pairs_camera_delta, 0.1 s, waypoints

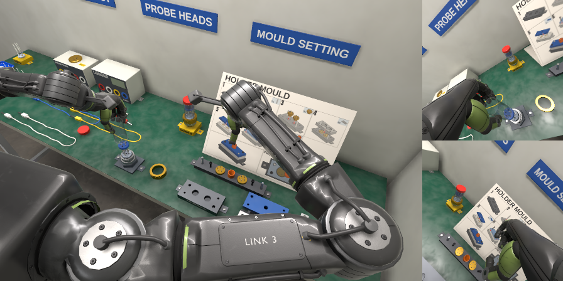R 68 -22 721, -2 68 73, 26 -71 66, 28, tips 16 17 106, 16 76 108, 6 44 74, -10 41 66, -21 39 59. L -287 -48 783, 0 69 73, -31 69 -65, 34, tips 15 -23 124, 21 -72 125, 4 -72 125, -12 -67 122, -28 -69 109. Camera 738, 2 -68 -73

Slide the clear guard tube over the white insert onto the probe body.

R: position x=+1 y=+0 z=+0 grip=+1 thumb thumb_x=-1 thumb_y=+0 thumb_z=+0 index index_x=+0 index_y=+0 index_z=+0 middle middle_x=+0 middle_y=+0 middle_z=+0 ring ring_x=+0 ring_y=+0 ring_z=-1 little little_x=+0 little_y=+0 little_z=+0 | L: position x=-2 y=+5 z=+6 rotation rx=+0.1 ry=+0.4 rz=-0.5 grip=-14 thumb thumb_x=+1 thumb_y=-9 thumb_z=-2 index index_x=+1 index_y=+6 index_z=+0 middle middle_x=+0 middle_y=+2 middle_z=+0 ring ring_x=+0 ring_y=+0 ring_z=+0 little little_x=+0 little_y=-1 little_z=+0
